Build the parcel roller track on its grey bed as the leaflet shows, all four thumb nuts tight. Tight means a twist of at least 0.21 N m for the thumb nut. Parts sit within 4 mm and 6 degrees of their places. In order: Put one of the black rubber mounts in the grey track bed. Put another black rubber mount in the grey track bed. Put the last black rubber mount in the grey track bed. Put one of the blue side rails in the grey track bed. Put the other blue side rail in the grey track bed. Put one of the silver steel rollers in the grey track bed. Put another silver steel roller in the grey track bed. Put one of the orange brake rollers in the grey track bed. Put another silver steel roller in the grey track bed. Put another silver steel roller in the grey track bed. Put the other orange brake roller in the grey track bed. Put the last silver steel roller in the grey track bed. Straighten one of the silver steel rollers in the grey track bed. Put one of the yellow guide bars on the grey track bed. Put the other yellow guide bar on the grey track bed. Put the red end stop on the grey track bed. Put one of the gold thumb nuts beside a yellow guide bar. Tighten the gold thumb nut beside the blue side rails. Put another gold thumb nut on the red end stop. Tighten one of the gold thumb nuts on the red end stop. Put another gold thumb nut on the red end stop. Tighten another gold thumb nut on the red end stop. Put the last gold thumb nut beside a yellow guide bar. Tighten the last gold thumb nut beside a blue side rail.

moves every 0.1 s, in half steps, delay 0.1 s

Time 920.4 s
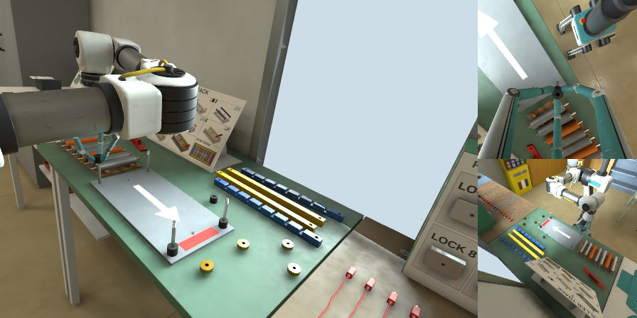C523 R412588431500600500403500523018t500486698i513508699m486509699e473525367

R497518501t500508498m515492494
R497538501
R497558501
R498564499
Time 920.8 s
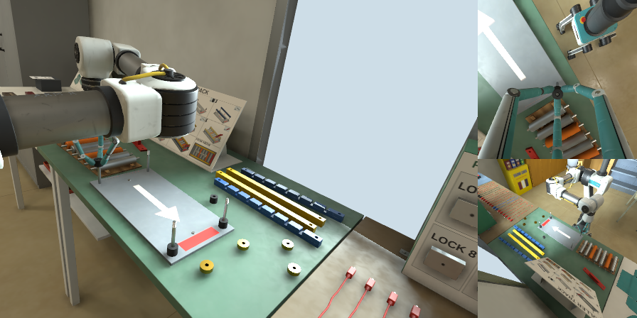C523 R412594431500600500403500523018t500486699i513508699m486508699e474528367

R498562499
R497556498
R497542501
R497528501
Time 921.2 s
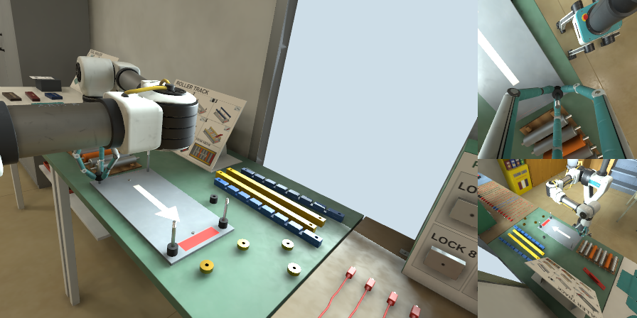C523 R412605431500600500403500523018t500486699i513508699m486508699e474534367

R497514501
hold
hold
Rt500506498i489495496m511494496
Rt500502500i496498499m504498499
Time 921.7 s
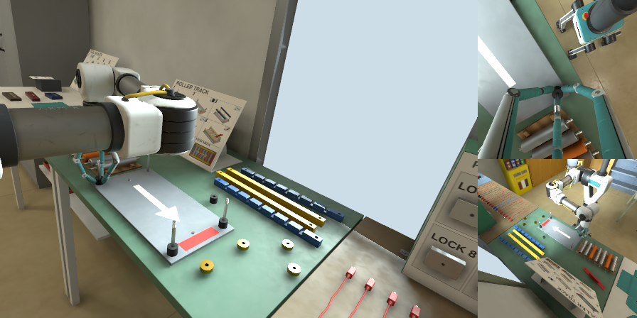C523 R412606431500600500403500523021t500484699i514508699m484509699e474535367

Rt500499500i501500500m499500500
Rt500499500i501501500m499501500
Rt500498500i502501500m499501500
Rt500498500i502501500m498501500
Rt500494500i505503500m496503500
Rt500493500i506503500m495503500
Rm497502500
hold
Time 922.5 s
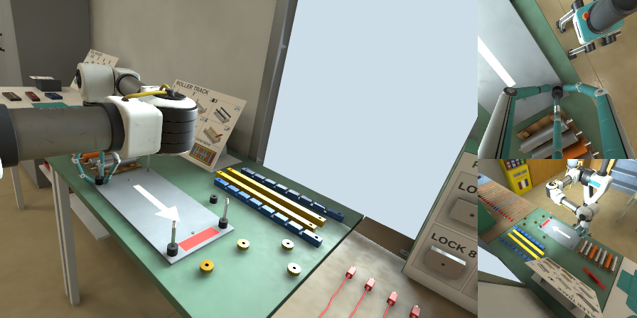C523 R412606431500600500403500523034t500477699i520511699m479512699e474535367

hold
hold
R498480499
R498458499
R498432499
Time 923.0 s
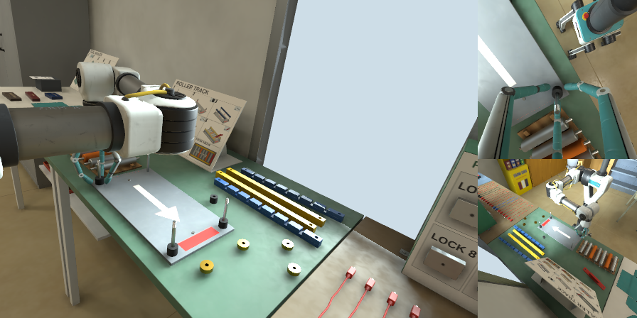C523 R412604431500600500403500523035t500476699i521512699m479512699e474533367

R497418501
R497414501
R497420501
R496436500
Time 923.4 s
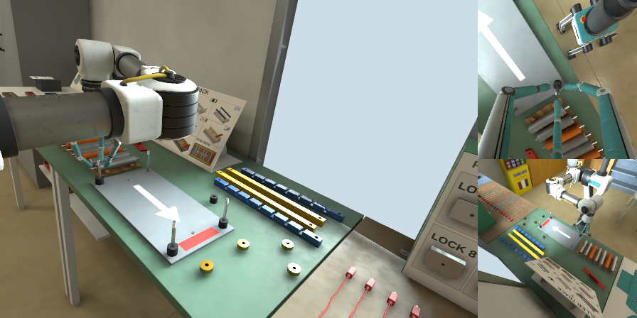C523 R412589431500600500403500523035t500476699i521512699m479512699e474526367

R496454500
R497474501
hold
hold
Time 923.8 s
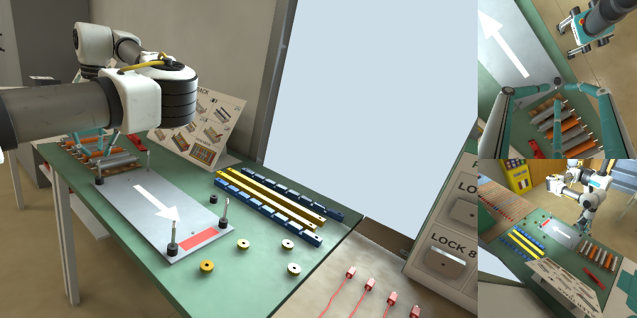C523 R412583431500600500403500523035t500476699i521512699m479512699e473522367

hold
B501500500
B506505500
R497498501 B515513500
B526523500
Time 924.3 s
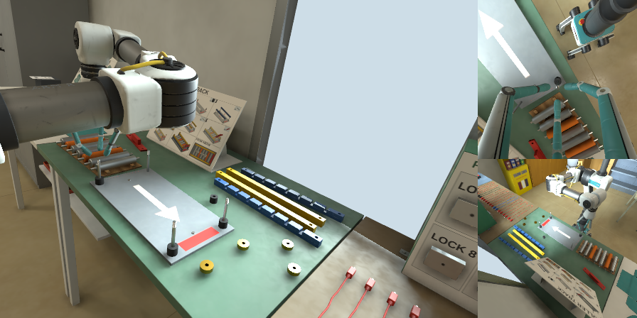C523 R413583432500600501403500523035t500476699i521512699m479512699e474522371

B535531501
B542536501
B545538501
B545537501
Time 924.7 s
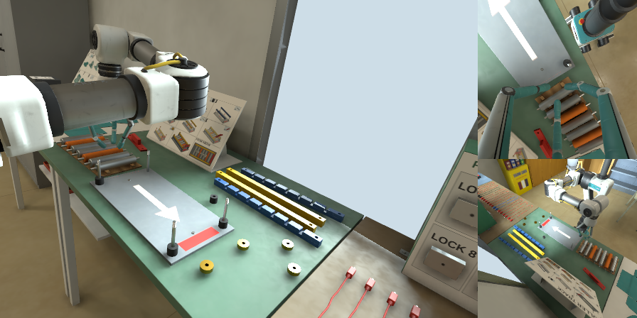C523 R416583454500600500403500523035t500476699i521512699m479512699e476522395

B542534501
B537530500
B528523500
B518514501
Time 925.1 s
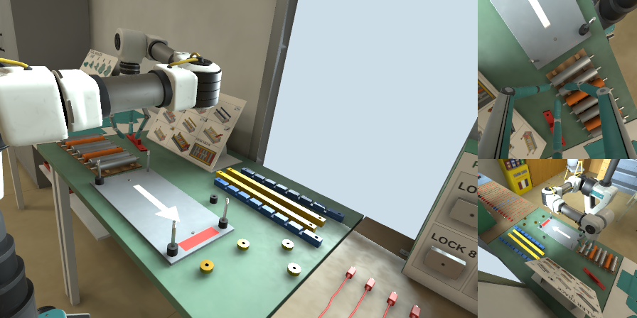C523 R420584476500600500403500523035t500476699i521512699m479512699e482522414

hold
hold
hold
hold
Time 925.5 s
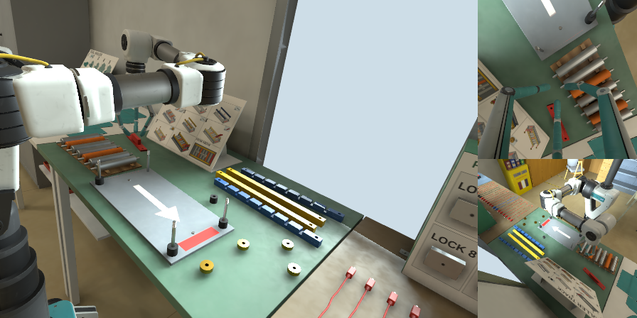C523 R421583479500600500403500523035t500476699i521512699m479512699e483522416

hold
hold
hold
hold
